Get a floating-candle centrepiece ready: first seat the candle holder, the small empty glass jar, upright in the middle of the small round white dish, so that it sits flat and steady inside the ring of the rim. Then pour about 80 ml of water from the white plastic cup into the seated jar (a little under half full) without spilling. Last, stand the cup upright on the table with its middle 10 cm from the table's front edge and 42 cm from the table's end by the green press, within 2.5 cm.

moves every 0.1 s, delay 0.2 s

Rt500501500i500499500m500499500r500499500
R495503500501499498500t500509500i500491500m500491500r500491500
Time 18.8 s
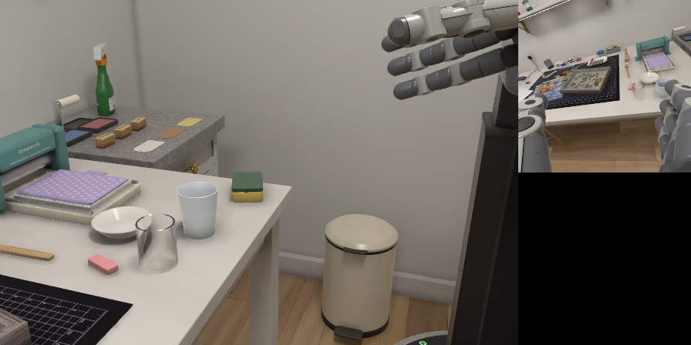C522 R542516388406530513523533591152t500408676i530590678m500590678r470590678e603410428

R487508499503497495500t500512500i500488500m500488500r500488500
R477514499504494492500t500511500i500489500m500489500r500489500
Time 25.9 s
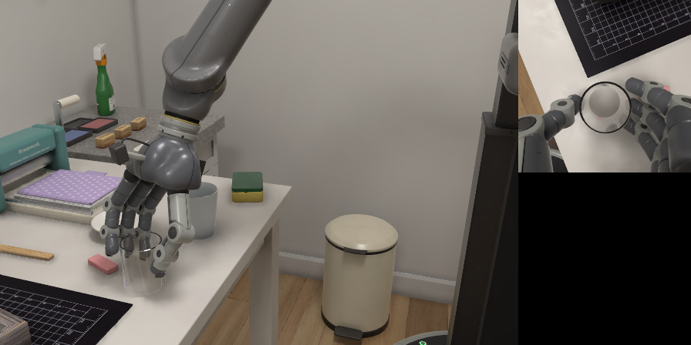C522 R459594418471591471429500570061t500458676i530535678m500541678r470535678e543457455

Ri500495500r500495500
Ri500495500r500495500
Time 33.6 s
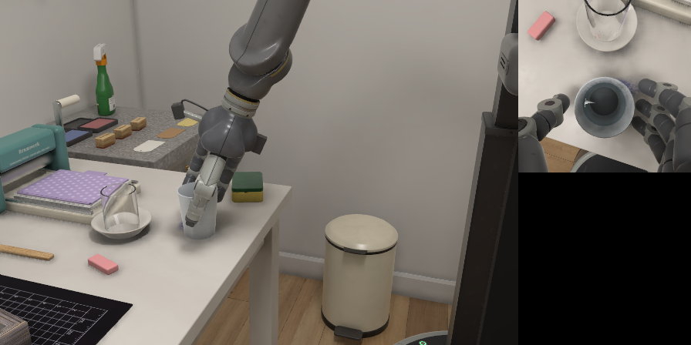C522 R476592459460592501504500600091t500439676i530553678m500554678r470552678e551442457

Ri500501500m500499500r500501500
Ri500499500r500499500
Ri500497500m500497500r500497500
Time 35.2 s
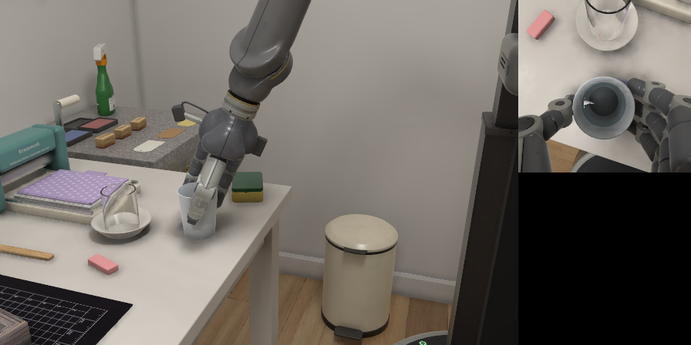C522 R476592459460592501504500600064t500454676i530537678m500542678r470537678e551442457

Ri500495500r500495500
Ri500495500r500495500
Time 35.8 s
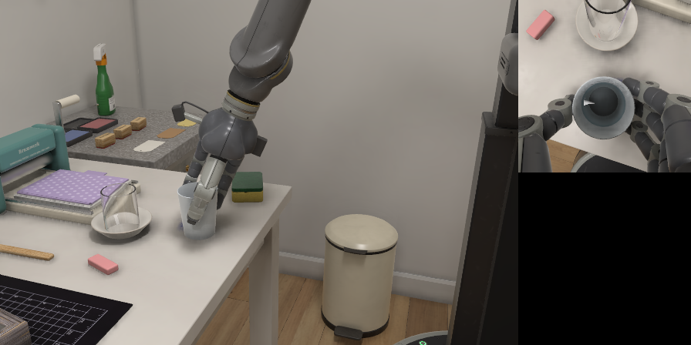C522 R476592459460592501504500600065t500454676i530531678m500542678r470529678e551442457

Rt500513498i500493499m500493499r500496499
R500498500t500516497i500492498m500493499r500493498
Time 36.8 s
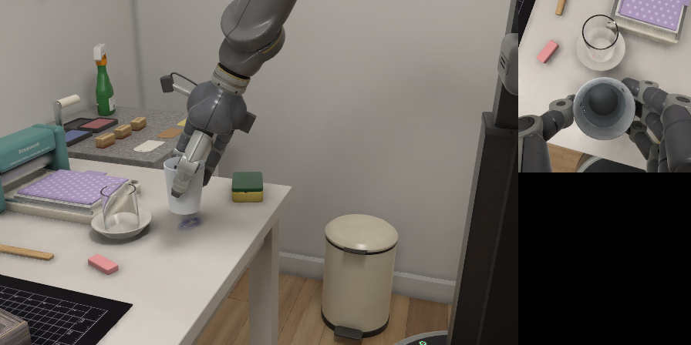C522 R469578460456589506510499599061t500456676i530530678m500540678r470528678e556437449

R465479505504507508500
R462486505504508509500
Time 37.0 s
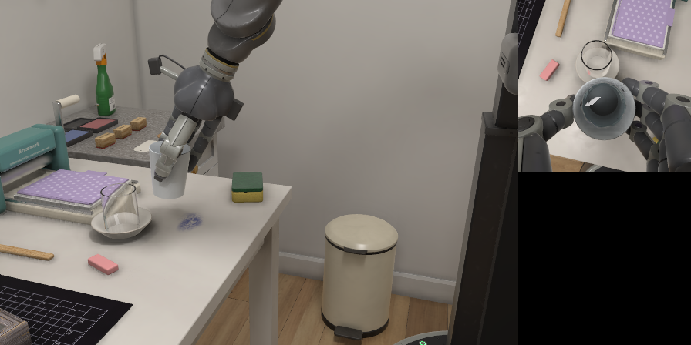C522 R462572461452587510515497599061t500456676i530529678m500540678r470528678e558436442

R460493506504509510500
R459499505505509510500
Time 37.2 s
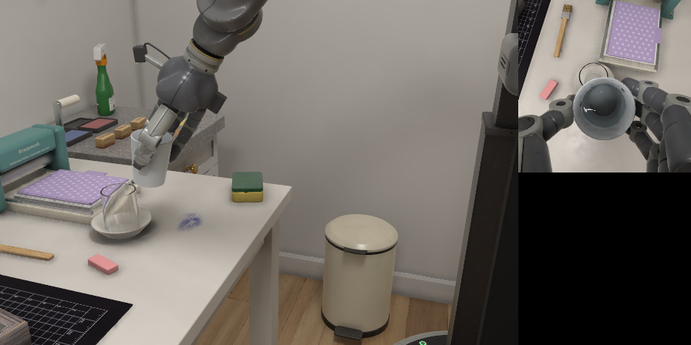C522 R454568462447584515521496598061t500456676i530529678m500540678r470528678e558438435

R463504505505508509500
R469506503504507508500
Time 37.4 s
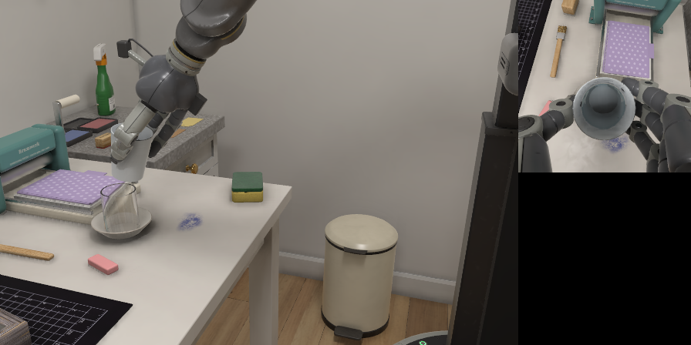C522 R445566464443580521528495596061t500456676i530529678m500540678r470528678e556444428

R478505503502505506500
R485505502502503505500
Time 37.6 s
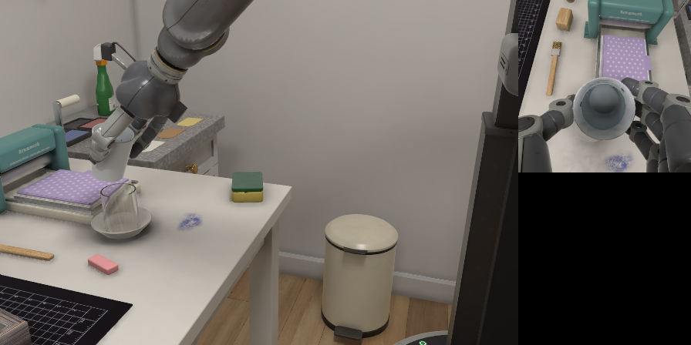C522 R438567464441576525532494595061t500456676i530529678m500540678r470528678e553454421

R493503503
hold
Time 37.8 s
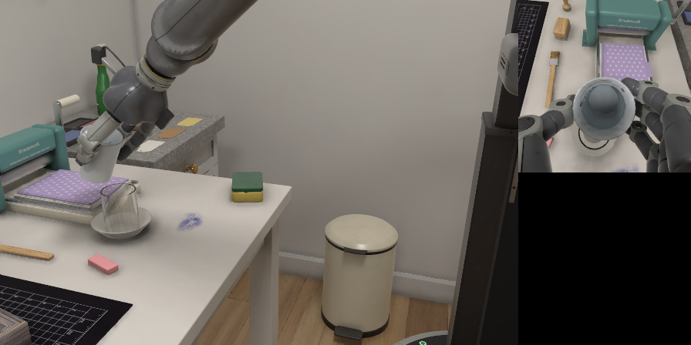C522 R432568465438573529537494593061t500456676i530529678m500540678r470528678e552461416

hold
hold
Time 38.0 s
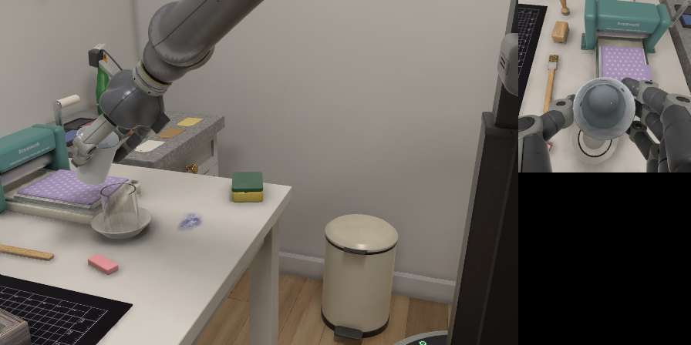C522 R431569465437572530537493593061t500456676i530529678m500540678r470528678e551464415

R500500500
hold
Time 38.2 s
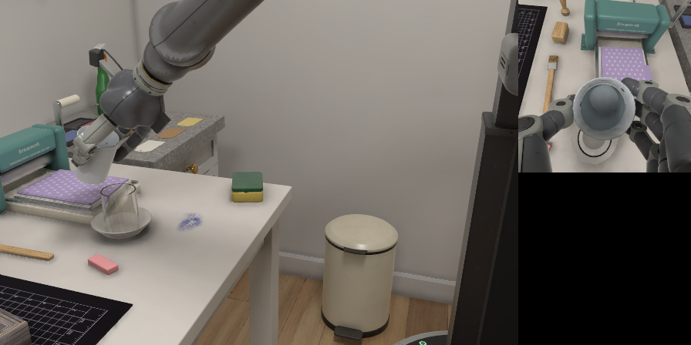C522 R431569465437571530537494593061t500456676i530529678m500540678r470528678e551464415

hold
hold
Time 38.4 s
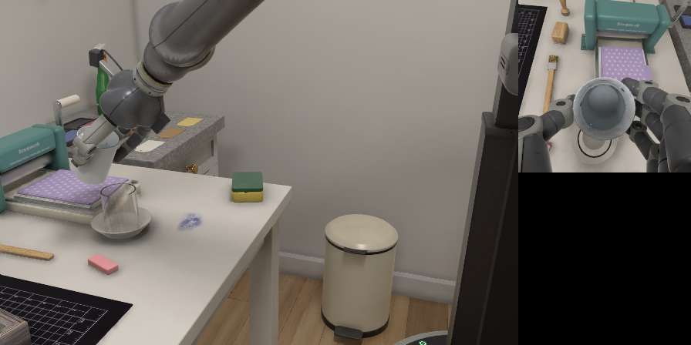C522 R431569465437571531537493593061t500456676i530529678m500540678r470528678e551464415

hold
hold
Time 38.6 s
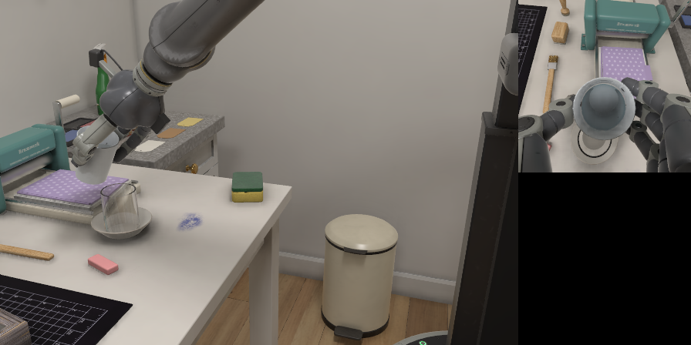C522 R431569465437571531537493593061t500456676i530529678m500540678r470528678e551464415

hold
hold
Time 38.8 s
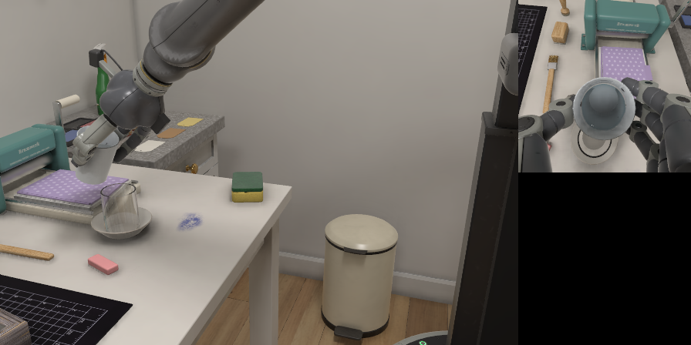C522 R431569465437571531537493593061t500456676i530529678m500540678r470528678e551464415

hold
R501508500503500505500
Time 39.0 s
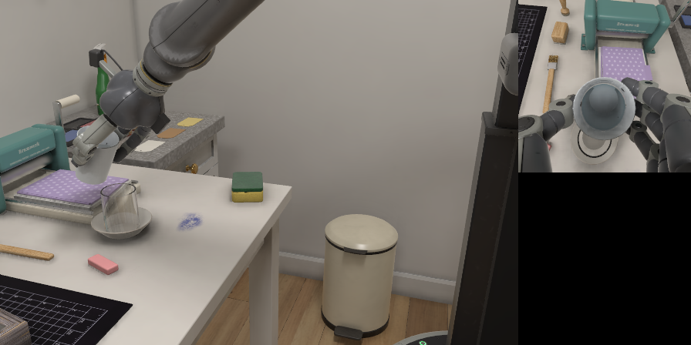C522 R431569465437571531537493593061t500456676i530529678m500540678r470528678e551464415

R501515499506501511500
R503513497507501513500
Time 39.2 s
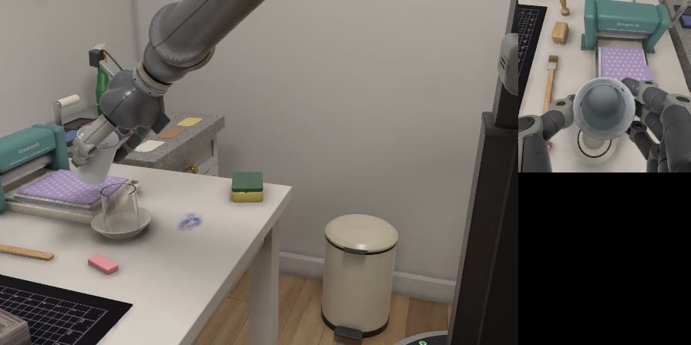C522 R431569465436570531538493592061t500456676i530529678m500540678r470528678e551464415

R505506497507500513500
R505504498508500512500
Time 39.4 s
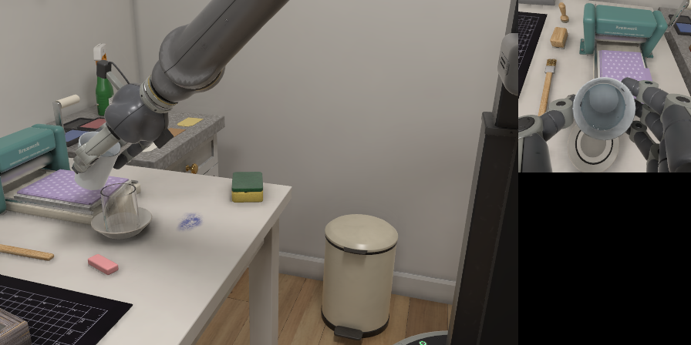C522 R431573465430563535539492592061t500456676i530529678m500540678r470528678e551466415

R503506498508500512500
R501507497508500512500
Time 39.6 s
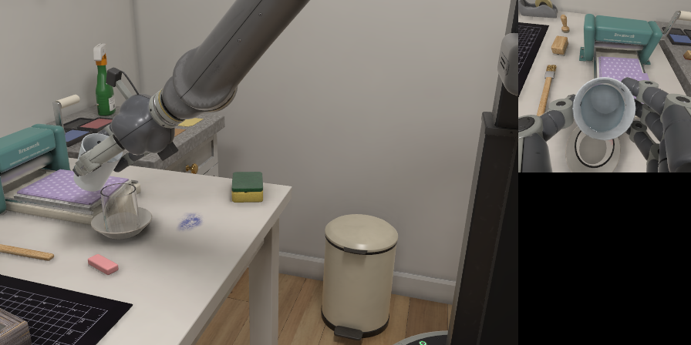C522 R432574465425554538540491591061t500456676i530529678m500540678r470528678e550467415

R501506500507500512500
R501505501507500512500
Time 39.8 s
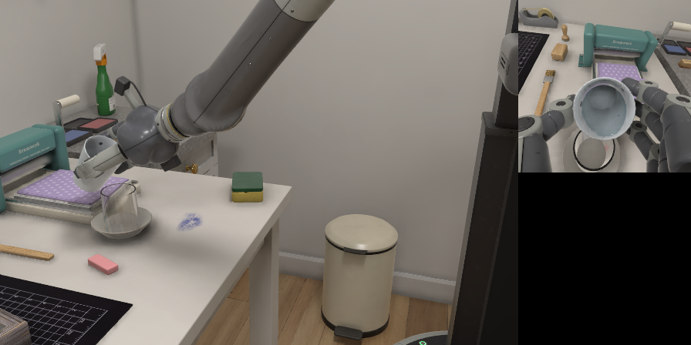C522 R432575464420545541540489591061t500456676i530529678m500540678r470528678e551471412

R500504501506500510500
R500504499505500508500
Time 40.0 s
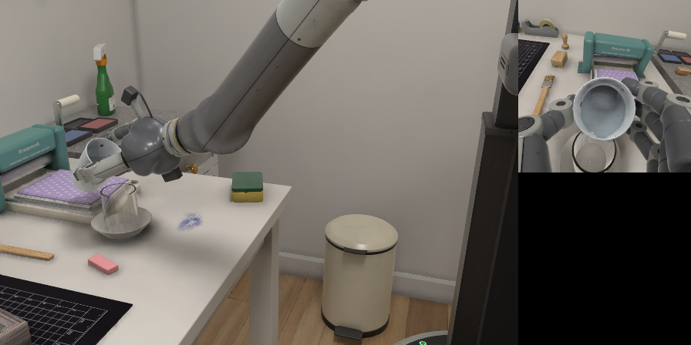C522 R432576465417536543541488590061t500456676i530529678m500540678r470528678e551478408

R500502500505500508500
R501502500504500507500
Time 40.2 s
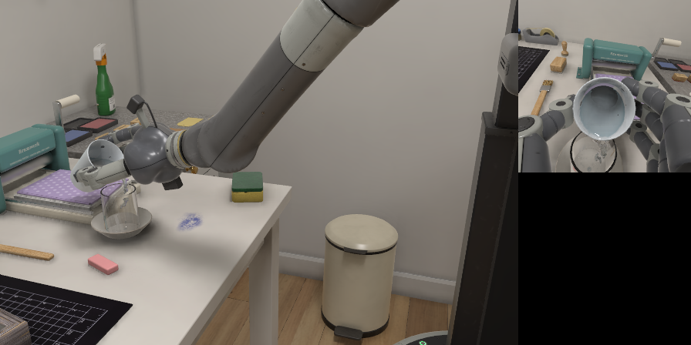C522 R432577465415528544542487590061t500456676i530529678m500540678r470528678e552484405

R501501499504500506500
R501500500504500506500
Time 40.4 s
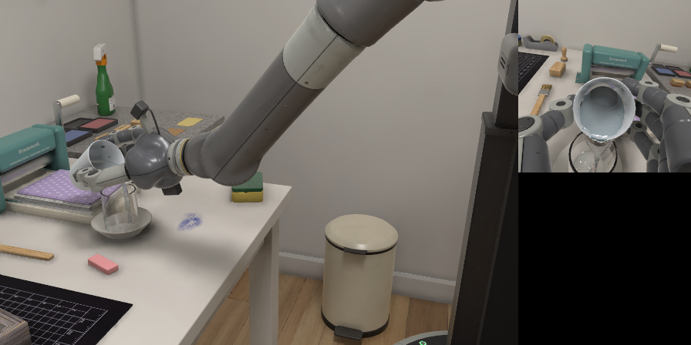C522 R432577465413522545543486589061t500456676i530529678m500540678r470528678e552489403

R501501500503500506500
R501501499503500506500
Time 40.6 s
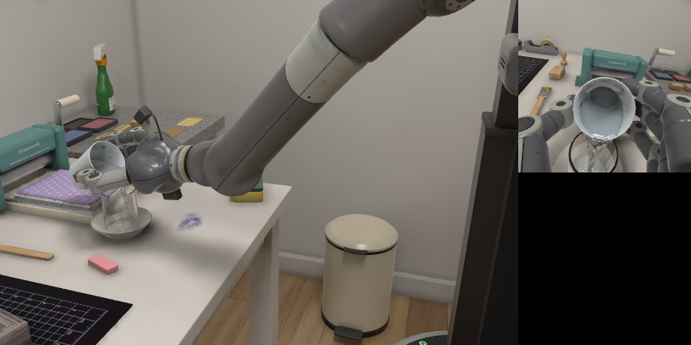C522 R432577464412517545543486589061t500456676i530529678m500540678r470528678e553493402

R501501499504500506500
R501501499504500506500
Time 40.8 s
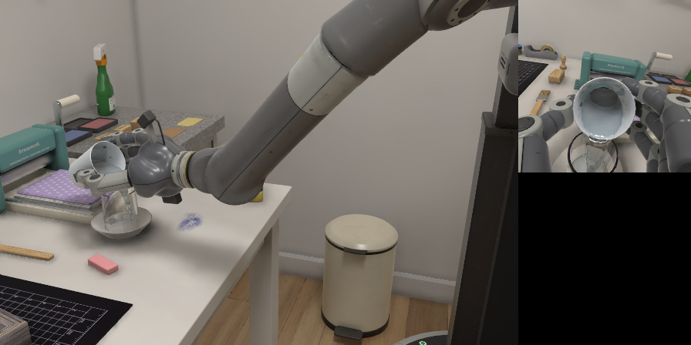C522 R432578465412512546544486589061t500456676i530529678m500540678r470528678e554497401

R502500500504500506500
R502499500504500506500
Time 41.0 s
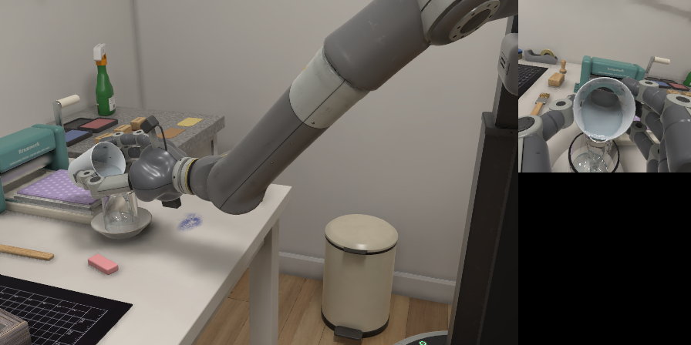C522 R432578464411507546545485588061t500456676i530529678m500540678r470528678e554501400

R501499499503500505500
R501500499502500503500
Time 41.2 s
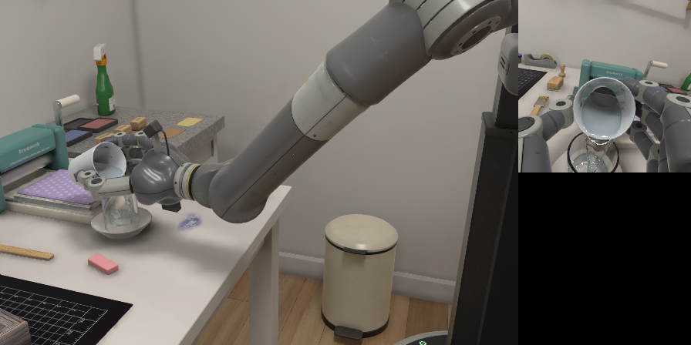C522 R433578464411501546545484588061t500456676i530529678m500540678r470528678e555505400

R500499499500500501500
R500499500497500495500
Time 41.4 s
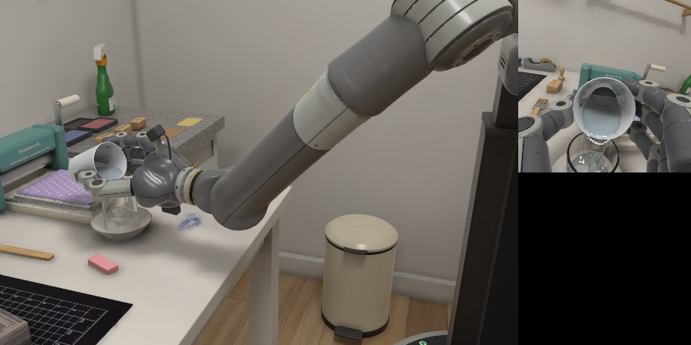C522 R433577464411498546546484587061t500456676i530529678m500540678r470528678e556508400

R499498501493500489500
R499497501491500486500
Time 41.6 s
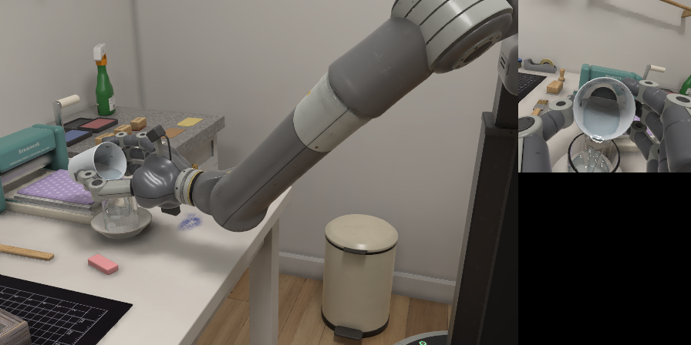C522 R433578464411499546546484588061t500456676i530529678m500540678r470528678e556509400

R499496501490500484500
R499495502490500484500
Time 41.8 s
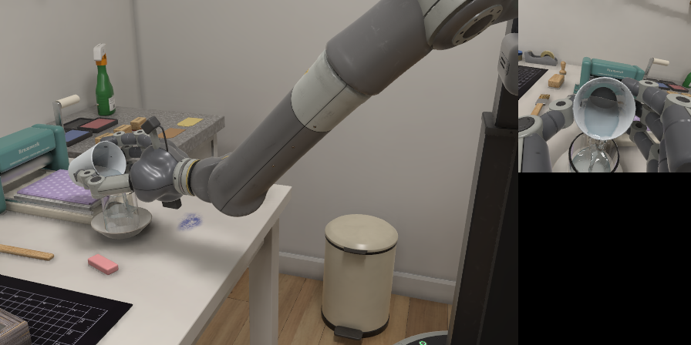C522 R433577464412509546544485588061t500456676i530529678m500540678r470528678e555502400

R499494502490500484500
R499494501491500485500
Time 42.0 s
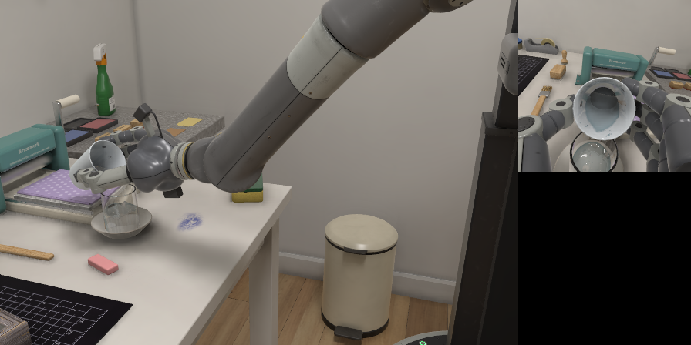C522 R433577464413520545543486589061t500456676i530529678m500540678r470528678e554492401

R499494500493500488500
R499496501496500493500
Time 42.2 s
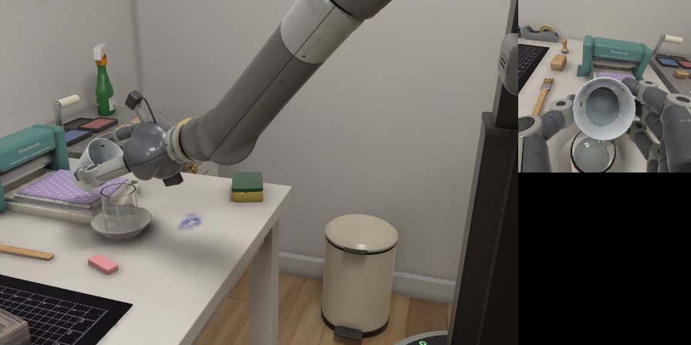C522 R432576465417536543541488590061t500456676i530529678m500540678r470528678e552482405

hold
hold
